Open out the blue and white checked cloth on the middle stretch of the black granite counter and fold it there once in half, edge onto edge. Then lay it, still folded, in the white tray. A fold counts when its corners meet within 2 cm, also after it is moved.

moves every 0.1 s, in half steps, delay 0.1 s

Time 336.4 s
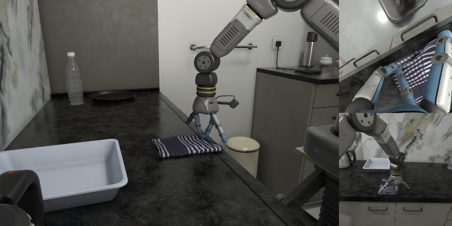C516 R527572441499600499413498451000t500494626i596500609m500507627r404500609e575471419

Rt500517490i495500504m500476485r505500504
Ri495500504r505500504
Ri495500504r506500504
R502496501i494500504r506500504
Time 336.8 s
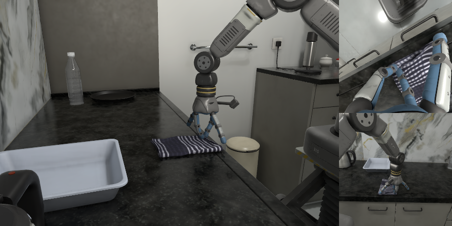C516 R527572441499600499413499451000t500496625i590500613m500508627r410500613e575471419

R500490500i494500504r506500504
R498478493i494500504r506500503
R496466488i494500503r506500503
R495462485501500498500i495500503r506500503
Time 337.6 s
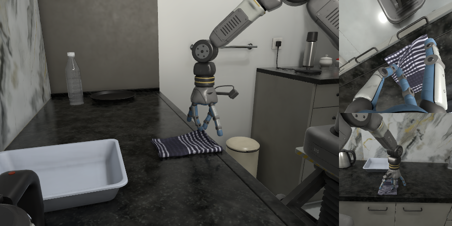C516 R526563438500600499413500451000t500496625i579500621m500508627r423500621e577468415

Ri499500500
R501494498
R492470487i499500500
R482444473502500501500i499500500
R479434457
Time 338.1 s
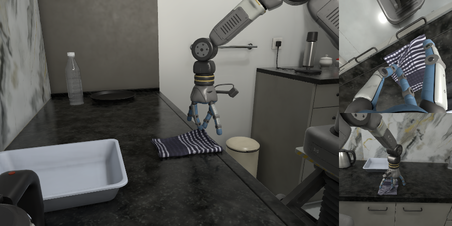C516 R525561436500600499413500451000t500496625i576500621m500508627r424500621e578467415

R482440443
R495464430
R508494422
R515520421
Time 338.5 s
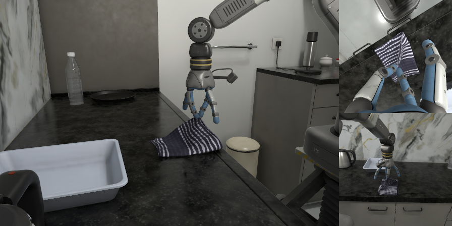C516 R521550424500600500413500451000t500496625i575500622m500508627r424500621e581463408

R518540426
R518552436
R514558448
R511554463
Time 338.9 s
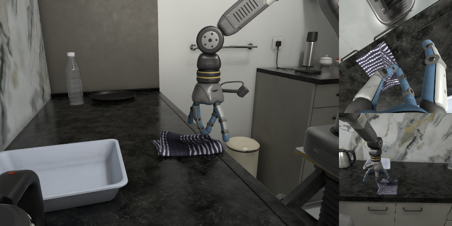C516 R524558408500600501413500451000t500496625i576500621m500508627r424500621e581462401

R508544477
R506524489
R503506497
R502498501
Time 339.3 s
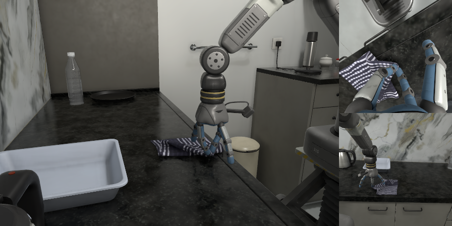C516 R526567402500600500413500451000t500496625i576500621m500508627r424500621e577465399

hold
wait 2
Rt500513492i502500499m500479487r498500500
Rt500500496i510500495m500493493r492500496
Rt500485498i513500493m500510496r485500492
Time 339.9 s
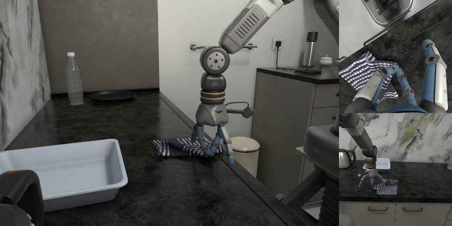C516 R526567402500600500413500451000t500496625i576500621m500508627r423500621e577465399

Rt500480499i516500490m500515497
Rt500480499i513500491m500518498r489500492
Rt500491500m500511500r492500494
Rr494500495
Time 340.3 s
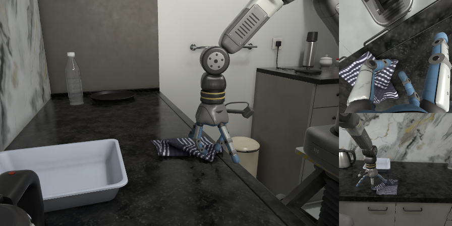C516 R526567402500600500413500451031t500476623i594500611m500521622r409500613e577465399

Rm500501501
hold
Rt500501500
R502486501
R502466501
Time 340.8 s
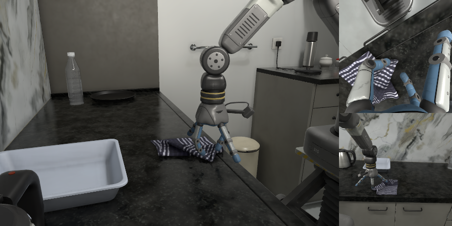C516 R526567402500600500413500451034t500476623i596500609m500524623r404500609e577465399

R499462510502508501500
R497474527507526505500
R494488536511540506500
R493496538511544506500
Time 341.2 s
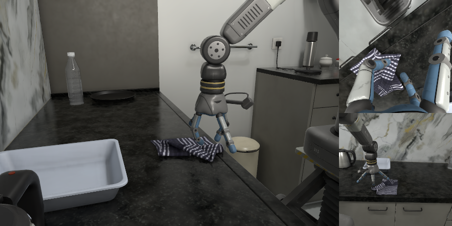C516 R525561406498600504407499463034t500476623i596500609m500524623r404500609e580462399

R492498540510544508500
R494498540510544508500
R494498540510544508500
R493498538510542508500
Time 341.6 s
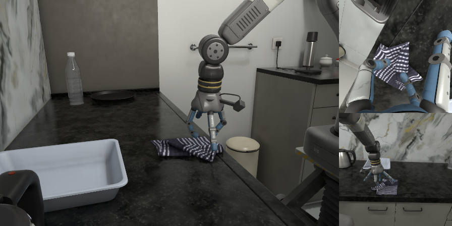C516 R523561414496599512400496495034t500476623i596500609m500524623r404500609e580463401

R493498538510542508500
R492498540511544506500
R492498540511544506500
R492498540510544508500
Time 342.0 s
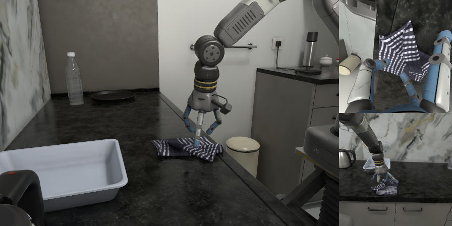C516 R521561423496598521404491527034t500476623i596500609m500524623r404500609e578464403

R495498539510544508500
R495498539511544506500
R492498540511542506500
R492500540510542508500
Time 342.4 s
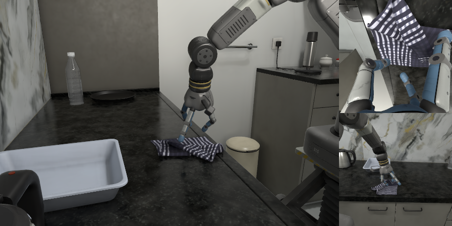C516 R520561431500596529419483556034t500476623i596500609m500524623r404500609e575467405

R493502538512544508500
R493506538512544508500
R492514540510544508500
R492522540510542508500
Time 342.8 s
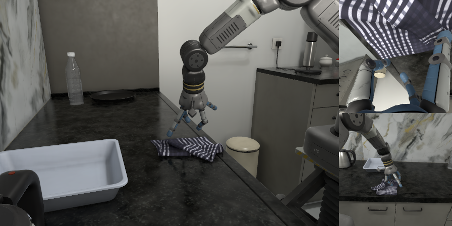C516 R518562440505593536442473577034t500476623i596500609m500524623r404500609e571471407

R496520530509532505500
R499508515504516501500
hold
R502498501
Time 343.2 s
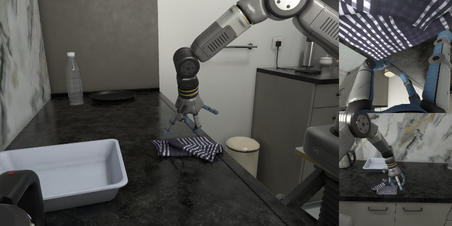C516 R517565445511592539459469586034t500476623i596500609m500524623r404500609e567477409

hold
R503508499499504502500
R503524499499510502500
R503530499500510500500
R503522499500506500500
